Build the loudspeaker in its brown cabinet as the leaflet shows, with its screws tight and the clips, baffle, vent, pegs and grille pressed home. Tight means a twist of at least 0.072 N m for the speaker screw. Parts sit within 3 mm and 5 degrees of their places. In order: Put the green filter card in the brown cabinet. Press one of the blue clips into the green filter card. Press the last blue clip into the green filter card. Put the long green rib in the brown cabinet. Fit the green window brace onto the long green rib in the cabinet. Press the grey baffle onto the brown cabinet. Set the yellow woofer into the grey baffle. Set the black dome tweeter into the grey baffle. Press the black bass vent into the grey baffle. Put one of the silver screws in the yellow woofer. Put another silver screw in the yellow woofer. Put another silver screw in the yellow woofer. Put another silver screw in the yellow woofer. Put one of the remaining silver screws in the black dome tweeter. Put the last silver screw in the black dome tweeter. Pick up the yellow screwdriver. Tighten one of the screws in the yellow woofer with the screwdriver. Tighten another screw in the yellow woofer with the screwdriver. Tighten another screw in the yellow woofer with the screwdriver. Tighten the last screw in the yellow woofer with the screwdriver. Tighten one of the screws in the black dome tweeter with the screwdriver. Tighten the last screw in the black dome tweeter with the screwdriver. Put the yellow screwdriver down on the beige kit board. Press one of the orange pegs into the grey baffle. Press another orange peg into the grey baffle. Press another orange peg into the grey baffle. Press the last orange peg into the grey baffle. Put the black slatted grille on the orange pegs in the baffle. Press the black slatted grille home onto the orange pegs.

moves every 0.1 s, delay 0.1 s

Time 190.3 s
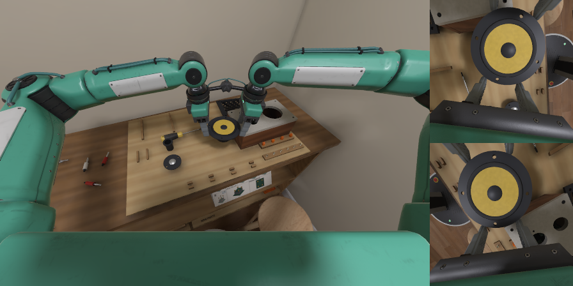C551 R526596350487599499496500600057e618532317 L493596350513599501504500400057e395551326 E500550

R530491527500490503500e515509491 L546490517501490497500
R530492527500490503500e511507493 L546490517501490497500
R530492527500490503500 L547491518501490496500
R529491526501490502500 L546491518501490496500
R528491526501490502500 L546490518501490496500
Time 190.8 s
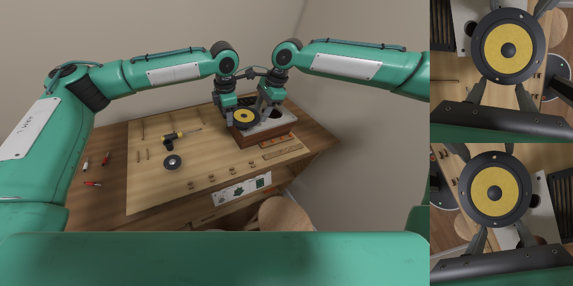C551 R544593364487599497480501598057e626535312 L511593359513599503521500402057e415547333 E500550

R528491526500490502500 L545489518501490497500
R528491525500490503500e500503501 L546489519502490497500e546493502
R528491525500490503500 L546490519502490497500e547493500
R527490524500490502500 L546490519502489497500e550495498
R526491524499490502500 L545490519502489497500e549497495
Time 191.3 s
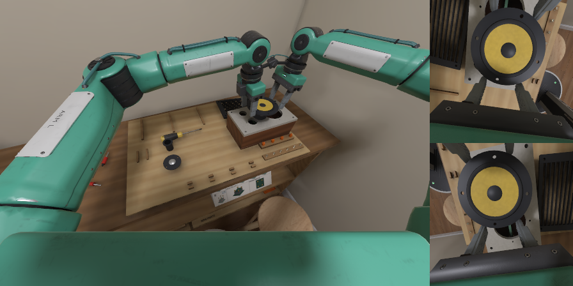C551 R564589381487599494461500592057e628537310 L533589370512599505539500408057e438544335 E500550

R525493523499490502500 L543492519502490496500e550498494
R520501519499491502500 L538499517502491496500
R513509514500493502500 L531509513502493497500
R504521507499495502500 L520520509502495497500
R497527501 L512527505
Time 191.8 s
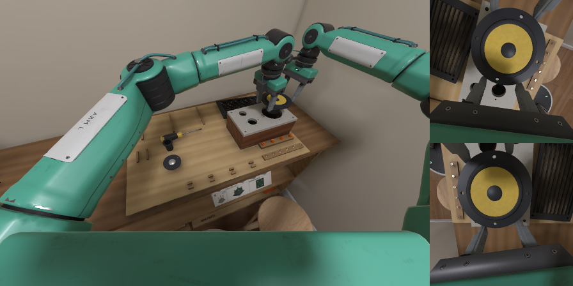C551 R579591393488599493448500585057e626539313 L549591378511599507553500415057e459544333 E500550

R492526497 L507525503
R491518495 L505517502
R491508494 L505507501
hold
hold
